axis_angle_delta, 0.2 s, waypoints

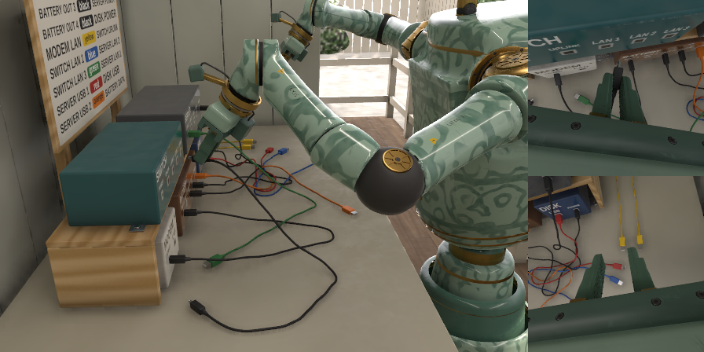R 480 -394 1046, 60 1 -80, 0 -100 -1, 31. L 618 169 1012, 52 -22 -82, -39 -92 0, 11. Base. Camera 508 1023 1324, 0 -92 -39, -100 1 -2

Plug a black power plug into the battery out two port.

right position: 0.0 0.1 0.0; rotation: 0.19 0.98 -0.04 0.2
left position: -1.4 -3.9 -3.4; rotation: -0.07 0.00 1.00 7.5; gripper: 0.0
base: 0.0 0.0 0.0
